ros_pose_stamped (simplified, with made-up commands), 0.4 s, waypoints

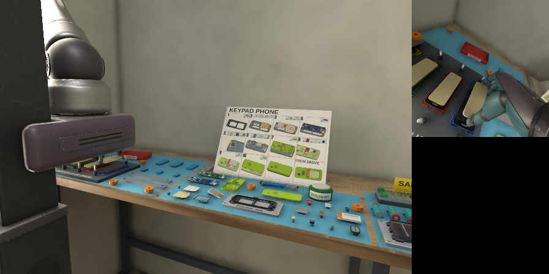R 410 273 866, 0 14 -99, 100 1 0, 61, tips 15 -6 125, 15 95 126, 6 45 63, -10 43 56, -22 41 51. Base. Camera -346 -515 1130, 89 43 -17, 44 -90 2
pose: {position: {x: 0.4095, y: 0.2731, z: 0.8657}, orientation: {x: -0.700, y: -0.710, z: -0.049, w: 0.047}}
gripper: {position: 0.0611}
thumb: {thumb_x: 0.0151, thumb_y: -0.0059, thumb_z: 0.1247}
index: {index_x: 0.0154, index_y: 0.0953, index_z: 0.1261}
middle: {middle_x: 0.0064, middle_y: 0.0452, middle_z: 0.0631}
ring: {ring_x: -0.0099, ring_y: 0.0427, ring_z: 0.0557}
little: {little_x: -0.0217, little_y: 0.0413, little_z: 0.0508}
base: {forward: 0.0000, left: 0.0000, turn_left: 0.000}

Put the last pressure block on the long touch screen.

pose: {position: {x: 0.4095, y: 0.2735, z: 0.8575}, orientation: {x: -0.701, y: -0.710, z: -0.050, w: 0.048}}
gripper: {position: 0.0461}
thumb: {thumb_x: 0.0152, thumb_y: 0.0175, thumb_z: 0.1275}
index: {index_x: 0.0164, index_y: 0.0716, index_z: 0.1269}
middle: {middle_x: 0.0064, middle_y: 0.0444, middle_z: 0.0627}
ring: {ring_x: -0.0101, ring_y: 0.0425, ring_z: 0.0556}
little: {little_x: -0.0210, little_y: 0.0405, little_z: 0.0516}
base: {forward: 0.0000, left: -0.0002, turn_left: 0.000}
